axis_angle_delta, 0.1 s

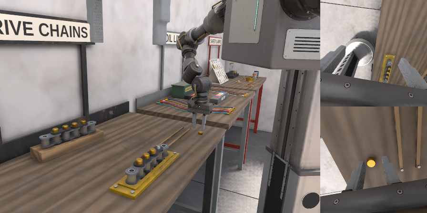R 143 -371 44, 0 0 -100, 83 -55 0, 35. L 480 380 449, 0 0 -100, 77 -64 0, 110. Base. Camera 470 760 440, -11 -96 -25, -99 11 3

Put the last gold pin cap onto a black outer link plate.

right position: -1.2 -0.5 -0.1; rotation: 0.83 -0.32 0.45 0.2
left position: 0.1 0.0 0.0
base: 0.0 0.0 0.0
